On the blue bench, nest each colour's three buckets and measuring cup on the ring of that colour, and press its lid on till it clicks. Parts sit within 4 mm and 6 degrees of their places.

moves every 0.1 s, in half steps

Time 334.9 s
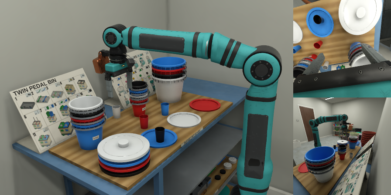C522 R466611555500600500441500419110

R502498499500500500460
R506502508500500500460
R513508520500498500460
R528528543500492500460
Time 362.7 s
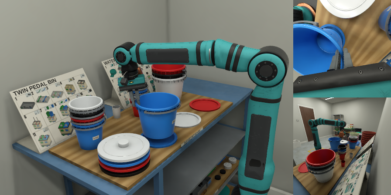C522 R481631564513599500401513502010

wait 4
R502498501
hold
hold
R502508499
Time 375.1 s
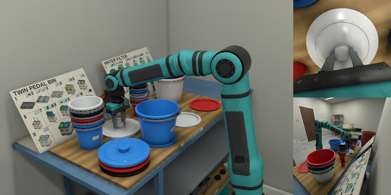C522 R457669591500600500431500427041

hold
hold
R501500498500500500521
hold
hold
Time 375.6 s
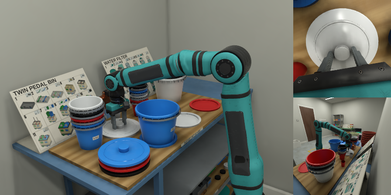C522 R457669591500600500431500427062

R502498501
hold
hold
hold
R502482499
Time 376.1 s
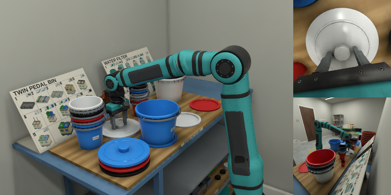C522 R457669591500600500431500427062

R502460499
R502422492
R502392484
R507372460
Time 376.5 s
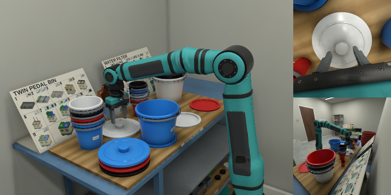C522 R457661590500600500431500427062

R511368437
R515380407
R517398384
R520420367
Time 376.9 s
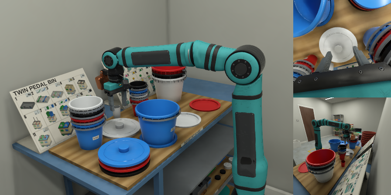C522 R460637576500600501431501427062

R523438357
R525456349498500501500
R523470347
R524486345
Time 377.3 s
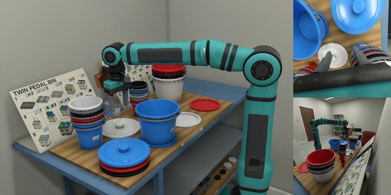C522 R464628550500600501431500427062

R523506347
R521536363
R519562385
R514582419
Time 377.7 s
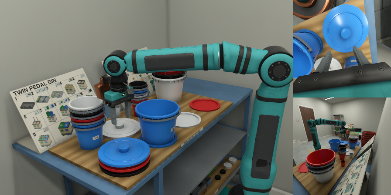C522 R468633525500600501431500427062

R508588448
R505574474
R503552488
R503526497
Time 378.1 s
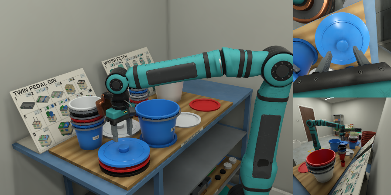C522 R469645519500600500431500427062

R502510499
hold
hold
R502510501500502500500
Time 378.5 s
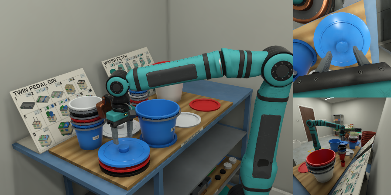C522 R469648519500600500431500427062

R502526501
R502542501
R502548501500502500500
R502542499
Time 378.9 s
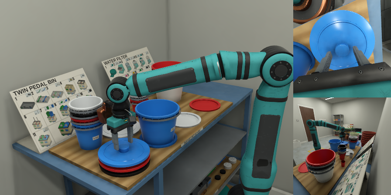C522 R469655519500600500430500428062

R502528499
R502514499
R502504501500500500466
R502500501500498500500
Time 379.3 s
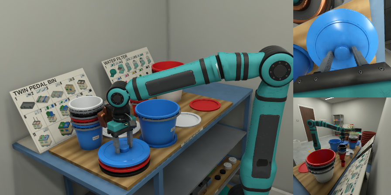C522 R469658519500600500430500429056

R502498501
hold
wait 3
R502480501500498500500
R502460501
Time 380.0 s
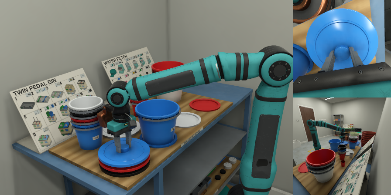C522 R469658519500600500431500428042

R502422501
R502390499
R502362499500502500500
R502348499
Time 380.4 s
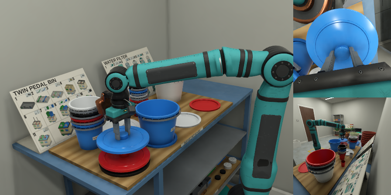C522 R469644519500600500431500427042

R501346502500504500500
R500352506
R499376520500504500500
R497406541
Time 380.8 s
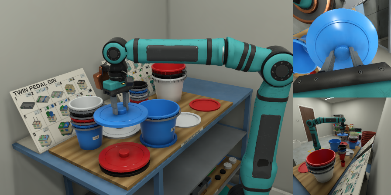C522 R469615520500600500430500429042

R491438576500504500500
R487462608
R484472633500504500500
R481476646
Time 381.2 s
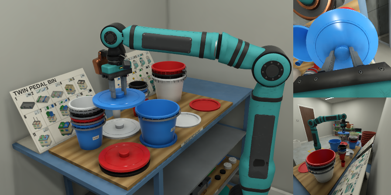C522 R466606536500600499428499430042

R480476654502504501500
R480478656502504499500
R482476657502504499500
R480478654502504499500
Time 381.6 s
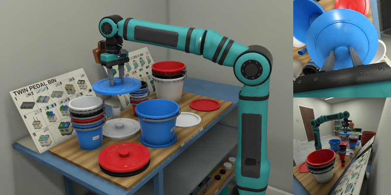C522 R462602563500600499427499432042

R482480642502504501500
R485490624502504501500
R489512594
R492542566502502501500
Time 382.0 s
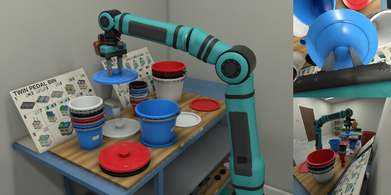C522 R458601586500600499425499434042

R497586534502502501500
R500620515502504501500
R501642502500504500500
R502650501500504500500
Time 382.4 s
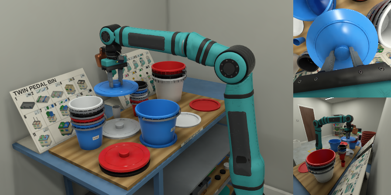C522 R457620591500600500424500435042

R502652499500504500500
R502650499
R503634497
R502612499
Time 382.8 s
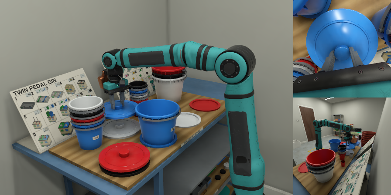C522 R457644591500600500423500437042

R502578499
R502550499
R502524499
R502506499500502500500
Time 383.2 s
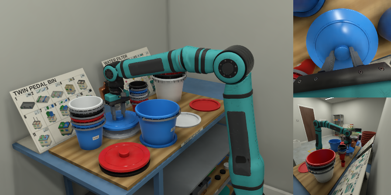C522 R457658591500600500423500437042

hold
hold
R500498500
hold
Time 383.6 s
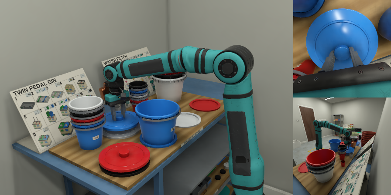C522 R457658591500600500422500437042

hold
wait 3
R501506498
R501514498
R501522498
